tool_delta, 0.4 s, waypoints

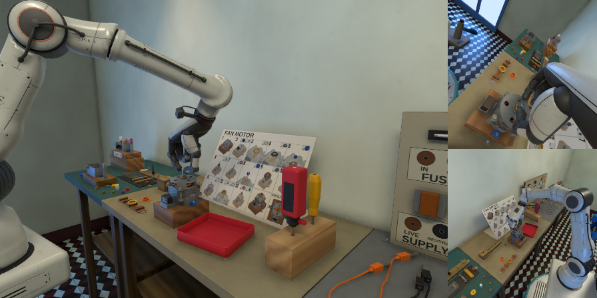R -133 221 836, -3 100 3, -69 -4 73, 10, tips 24 44 155, 25 90 156, 9 62 105, -14 57 94, -30 56 84. Base. Camera 366, 0 17 99, 100 1 0

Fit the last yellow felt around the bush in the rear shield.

R515531476500500500510t500494500i499506500m500500500r500500500l500500501 B500500500
